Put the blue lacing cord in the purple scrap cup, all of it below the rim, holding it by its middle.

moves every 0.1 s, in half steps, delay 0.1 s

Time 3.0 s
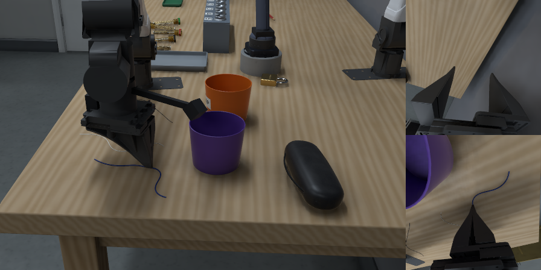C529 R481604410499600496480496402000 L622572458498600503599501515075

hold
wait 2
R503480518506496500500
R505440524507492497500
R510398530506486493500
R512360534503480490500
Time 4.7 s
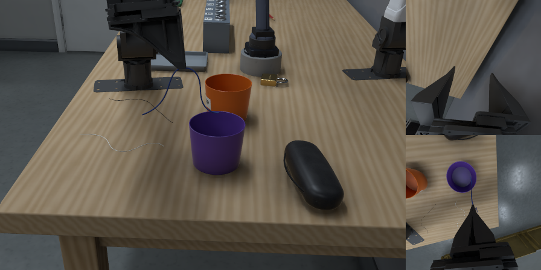C529 R501560413512596476509475404000 L622572458498600503599501515075

R587500529493492499500
R567500521496498500500
R540498508
R520498501
hold
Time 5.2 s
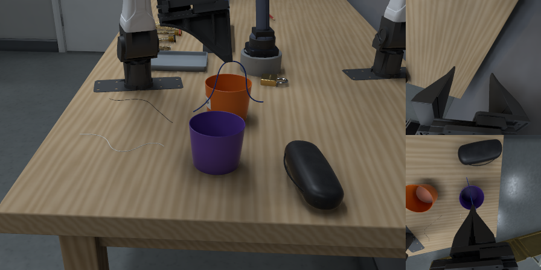C529 R514561418515596476515474405000 L622572458498600503599501515075

hold
hold
hold
hold
hold
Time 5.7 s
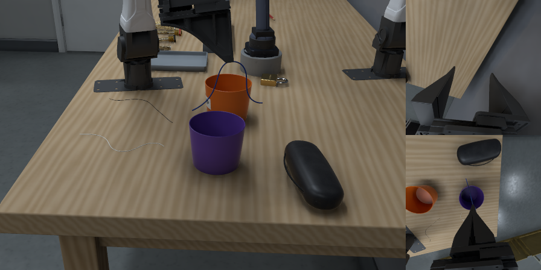C529 R514561418514596476513474404000 L622572458498600503599501515075

hold
hold
hold
hold
R516490498495496478500
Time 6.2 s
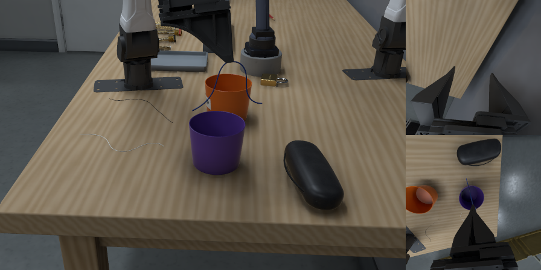C529 R514561418514596476513474404000 L622572458498600503599501515075

R530484499496490458500
R534482499497488445500
R532480500497488439500
R524482495495490444500
R517492493493494451500
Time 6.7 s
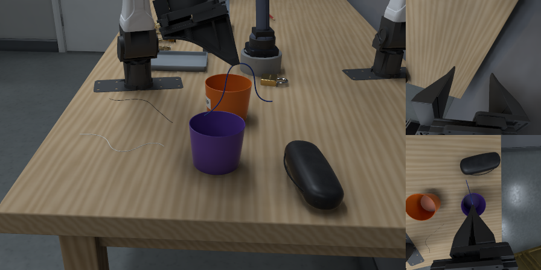C529 R516562417534591478509473404000 L622572458498600503599501515075

R510512498493494466500
R501530504494494481500
R483536511498494490500
R463532515500492496500
R441518515503494497500
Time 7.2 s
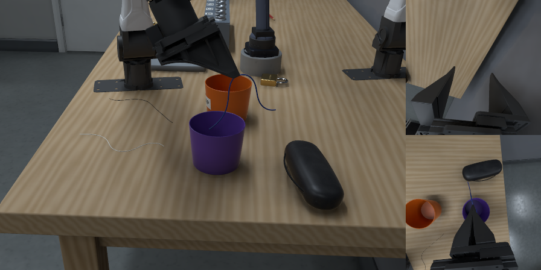C529 R515568418544588480507475404000 L622572458498600503599501515075

R425504511501494497500
R419498496497496499500
R418502488494498502500
R425538491501500513500
R438574501512504523500
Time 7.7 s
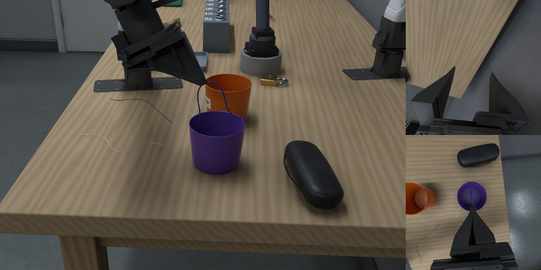C529 R500570416542588478505474404000 L622572458498600503599501515075

R465584505528504543500
R489586504540504562500
R513570490542500572500
R536542472532494573500
R549528467519488563500
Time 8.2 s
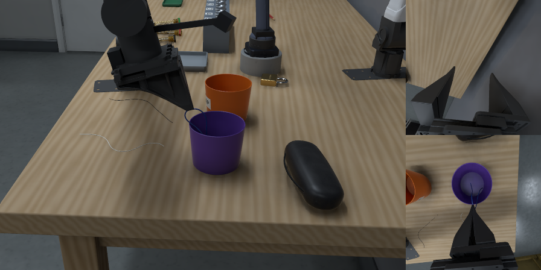C529 R501581414518598494512491401000 L622572458498600503599501515075

R547534479512480551500
R537540496505454535500
R523538504499422520500
R512530508496390512500
R504524509494366507500
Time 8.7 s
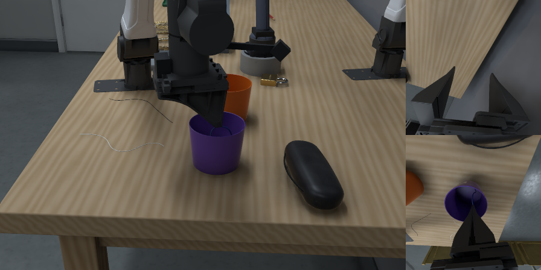C529 R510587411500600498538498408000 L622572458498600503599501515075

R503522512494350507500
R502526516494340507500
R497530529496336506500
R488532535499334507500
R480530532499336507500
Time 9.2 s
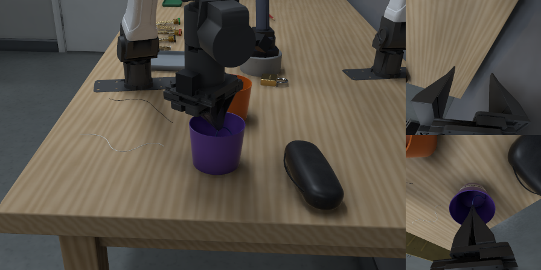C529 R511589416501600496593498463000 L622572458498600503599501515075

R473534530499344509500
R474534521501366508500
R480534510500394506500
R484532502500426504500
R486532502501452504500
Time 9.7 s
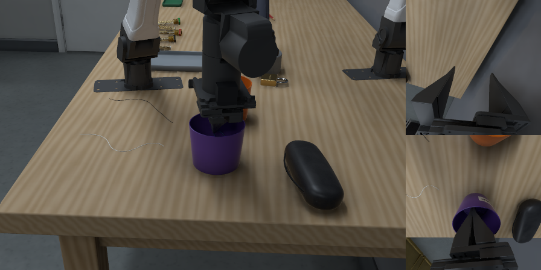C529 R508594420500600498595501531000 L622572458498600503599501515075

R489530504
hold
hold
hold
hold
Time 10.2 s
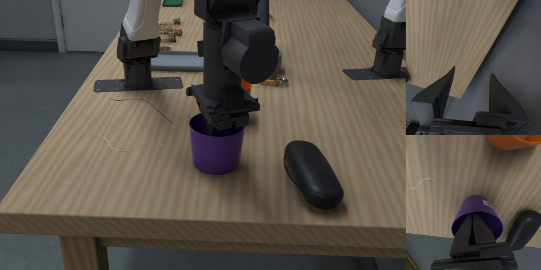C529 R507596420500600498591501540000 L622572458498600503599501515075

hold
R496514506501496504513
hold
hold
hold
R497510503501496504500
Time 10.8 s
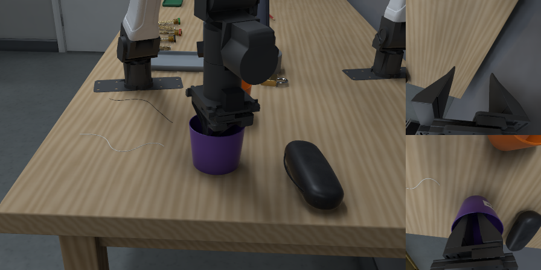C529 R507597420500600498591501541013 L622572458498600503599501515075

R496498501504496505500
R494476502507498508500
R494450496509500507500
R498424486509500507508
R500408483507500506500
R497402488504500505538
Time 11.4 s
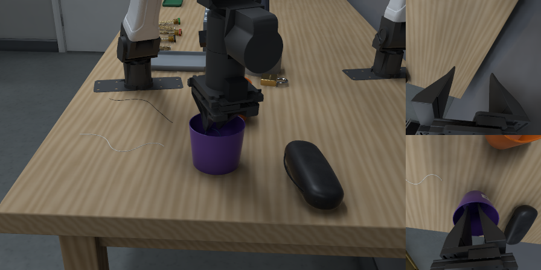C529 R508588417500600498591501541021 L622572458498600503599501515075

R489402509501500504500
R479402532496500500532
R469410547491500499500
R467410552485500495500
R470420544
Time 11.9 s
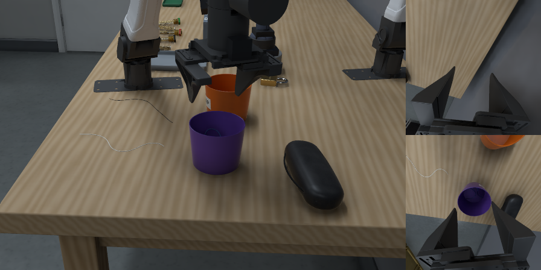C529 R507573419501600494591501540075 L622572458498600503599501515075

hold
R484476519
R487498512501500504500
hold
hold
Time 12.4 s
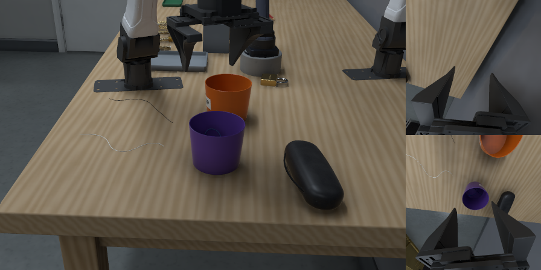C529 R505566422504599489592501540075 L622572458498600503599501515075

R490502508
hold
hold
hold
hold
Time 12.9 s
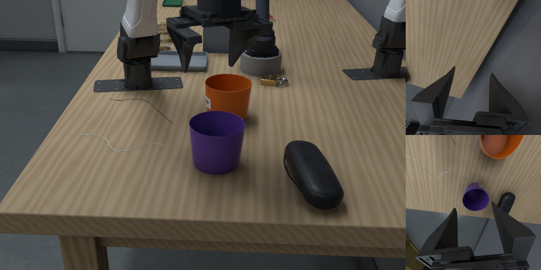C529 R505566422504599489591501540075 L622572458498600503599501515075

hold
hold
hold
hold
hold
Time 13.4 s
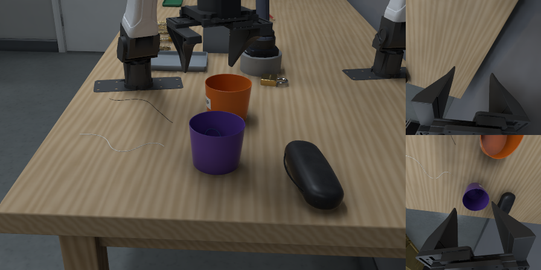C529 R505567422504599489591501540075 L622572458498600503599501515075

hold
hold
hold
hold
hold
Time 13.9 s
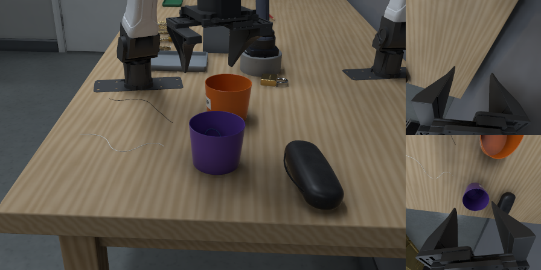C529 R505567422504599489591501540075 L622572458498600503599501515075

done
